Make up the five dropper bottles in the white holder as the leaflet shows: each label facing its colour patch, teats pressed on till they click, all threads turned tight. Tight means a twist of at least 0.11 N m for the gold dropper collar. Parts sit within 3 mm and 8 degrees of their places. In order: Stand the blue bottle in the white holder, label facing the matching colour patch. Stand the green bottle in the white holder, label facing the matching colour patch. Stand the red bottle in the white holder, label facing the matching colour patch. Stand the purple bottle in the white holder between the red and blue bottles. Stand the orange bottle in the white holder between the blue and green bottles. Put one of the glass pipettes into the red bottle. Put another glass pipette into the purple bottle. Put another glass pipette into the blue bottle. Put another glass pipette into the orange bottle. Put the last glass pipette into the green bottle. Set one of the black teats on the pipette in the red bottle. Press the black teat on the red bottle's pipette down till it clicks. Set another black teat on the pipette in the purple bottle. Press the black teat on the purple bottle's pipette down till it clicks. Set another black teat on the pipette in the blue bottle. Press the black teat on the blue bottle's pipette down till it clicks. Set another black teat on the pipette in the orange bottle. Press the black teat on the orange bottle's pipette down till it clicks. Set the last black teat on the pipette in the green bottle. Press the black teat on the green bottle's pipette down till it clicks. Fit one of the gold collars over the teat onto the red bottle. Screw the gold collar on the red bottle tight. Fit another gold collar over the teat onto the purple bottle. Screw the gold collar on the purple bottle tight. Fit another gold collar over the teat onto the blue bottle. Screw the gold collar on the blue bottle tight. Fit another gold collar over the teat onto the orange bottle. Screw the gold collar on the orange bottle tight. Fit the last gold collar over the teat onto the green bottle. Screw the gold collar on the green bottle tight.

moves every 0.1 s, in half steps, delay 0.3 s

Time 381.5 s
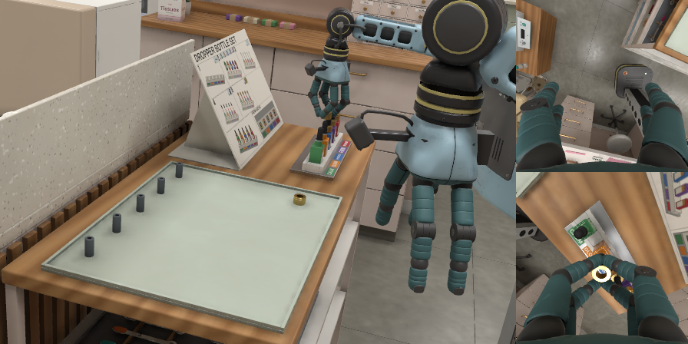C522 R555613641500600500435500576000t519494630i519507630m481505629r481492630e630563625 L550573395500600500493500600112t519566631i519434631m481434631r481566631e615551374

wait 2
R502506499500490500500
R502512499500482500500
R502516499500476500500
R503518500500472500500
R503526500500460500500e500504500
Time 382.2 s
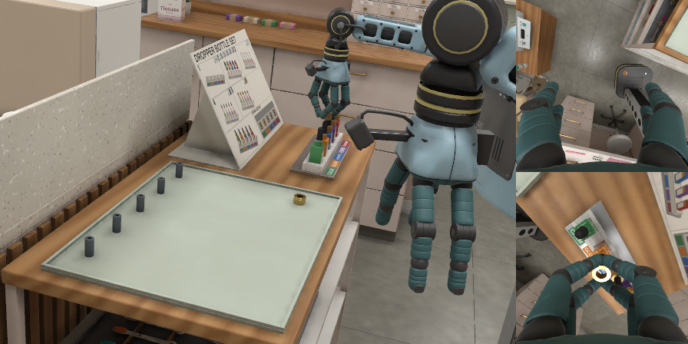C522 R555613641500600500432500573000t519494630i519507630m481505629r481492630e630563625 L550573395500600500493500600112t519566631i519434631m481434631r481566631e615551374

R503536500500448500500e497506500
R502546499500440500500e496504501
R502546499500440500500e500502500
R503534500500456500500
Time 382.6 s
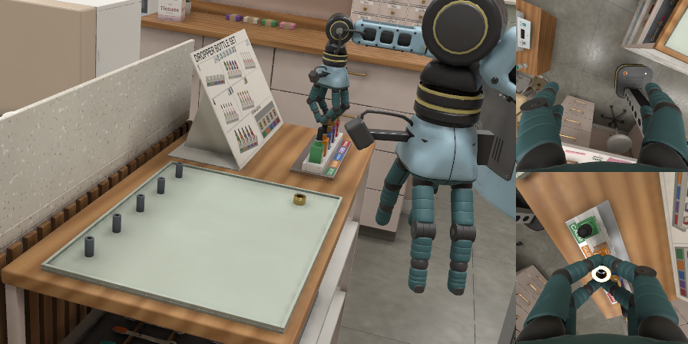C522 R555618641500600500419500558000t519494630i519507630m481505629r481492630e630563625 L550573395500600500493500600112t519566631i519434631m481434631r481566631e615552374

R503518500500474500500
hold
hold
Rt499501500
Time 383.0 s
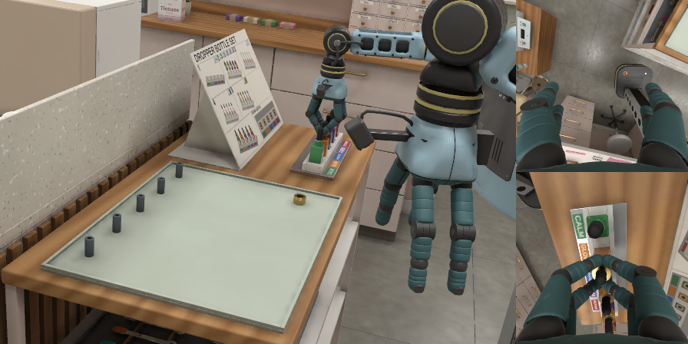C522 R555624641500600500406500535000t519495630i519507630m481505629r481492630e630563625 L550573395500600500493500600112t519566631i519434631m481434631r481566631e615552374

hold
R503500500500526500500
R503500500500570500500
R503502500501612502500t500502499e502506499
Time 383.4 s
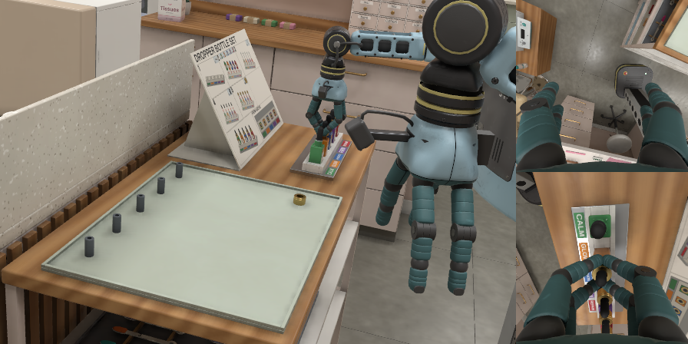C522 R555624641500600500405500532000t519494630i519507630m481505629r481492630e630563625 L550573395500600500493500600112t519566631i519434631m481434631r481566631e615552374

R503502500501636502500t500504498
R503502500500646500500t500505497
R503502500500648500500t500503499e500502500
R502500499500648500500t500502499
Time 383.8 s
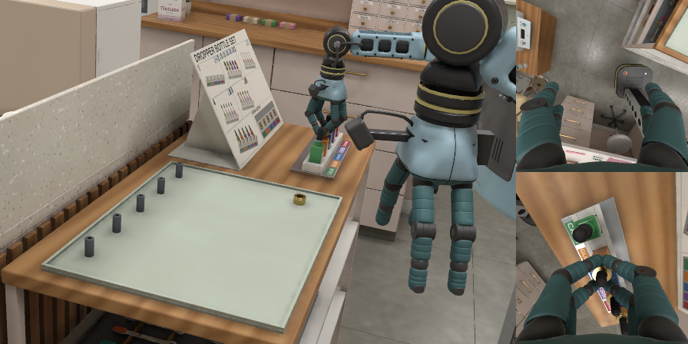C522 R555624641500600500432500573000t519494630i519507630m481506629r481493629e630564625 L550573395500600500493500600112t519566631i519434631m481434631r481566631e615551374

R502500499500650500500t500501500m500497499e502510499
R503500500500650500500
R503500500500650500500
R503500500501650502500e502506499
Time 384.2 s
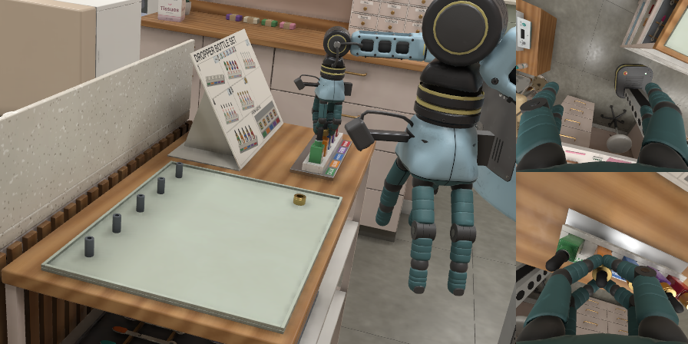C522 R555624641500600500507500600000t519494630i519507630m481506629r481493629e630564625 L550573395500600500493500600112t519566631i519434631m481434631r481566631e615552374

R502500499501650502500
R502500499500650500500
R502502499500650500500e500502500
R503500500500650500500
